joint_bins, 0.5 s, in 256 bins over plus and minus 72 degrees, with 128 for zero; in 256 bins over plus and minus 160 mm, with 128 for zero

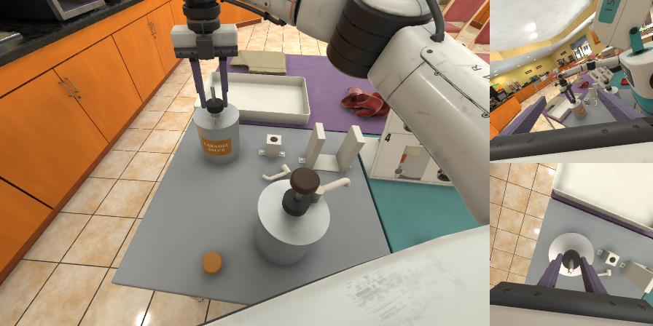R joints 103 5 -92 43 -81 99 51, 596 -79 193, 0 0 -100, -21 -98 0, 45. L joints 10 68 52 99 -36 93 -47, 317 360 468, 37 -92 -10, -89 -33 -31, 128. Torso joints 311. Base. Head -17 50. Camera 143 -23 475, 62 -19 -76, -30 -96 0

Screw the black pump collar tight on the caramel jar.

129 129 125 129 131 127 234 70 128 128 128 128 128 128 128 255 128 128 128 128 128 128
